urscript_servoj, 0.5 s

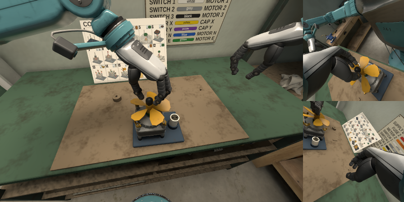R joints 137 71 -100 108 111 -70 -7, 499 -288 202, 0 0 -100, 71 71 0, 24, tips 15 28 125, 23 66 126, 6 67 126. L joints 120 30 -83 107 125 -66 -28, 403 7 188, 0 0 -100, 26 97 0, 27, tips 15 -26 124, 24 -67 126, 7 -67 125. Torso joints 190. Base. Head 0 48. Camera 199 0 400, 67 0 -74, 0 -100 0
servoj([2.3830, 1.2415, -1.7456, 1.8914, 1.9350, -1.2170, -0.1148]) # right
rq_move(192) # right
set_thumb([0.015, 0.028, 0.125]) # right
set_index([0.023, 0.066, 0.126]) # right
set_middle([0.006, 0.067, 0.126]) # right
servoj([2.0948, 0.5278, -1.4549, 1.8717, 2.1768, -1.1548, -0.4876]) # left
rq_move(184) # left
set_thumb([0.015, -0.026, 0.124]) # left
set_index([0.024, -0.067, 0.126]) # left
set_middle([0.007, -0.067, 0.125]) # left
set_torso([0.190])
set_base([0.000, 0.000, 0.0000])
set_head([0.0002, 0.8385])

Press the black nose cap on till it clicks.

set_thumb([0.015, 0.027, 0.125]) # right
servoj([2.1085, 0.5227, -1.4410, 1.8539, 2.1922, -1.1798, -0.4861]) # left
rq_move(197) # left
set_thumb([0.015, -0.029, 0.124]) # left
set_index([0.024, -0.063, 0.126]) # left
set_middle([0.007, -0.064, 0.125]) # left
